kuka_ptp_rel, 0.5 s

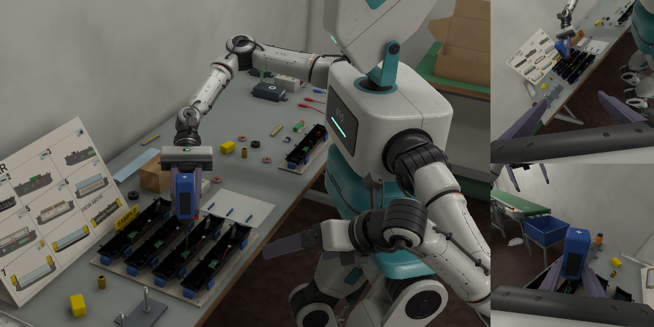R joints 95 39 -112 94 -18 26 -80, 520 22 156, 14 89 -44, 99 -15 0, 42. L joints -21 68 62 112 119 -97 117, 349 381 288, 41 -62 -67, -91 -24 -34, 128. Torso joints 326. Base. Camera 641 1219 1009, -18 -84 -52, -98 20 3

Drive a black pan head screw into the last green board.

R: PTP_REL {A1 -0.32, A2 -0.01, A3 0.09, A4 -0.06, A5 -0.06, A6 -0.07, A7 -0.18}
R: GRIP(31.7)
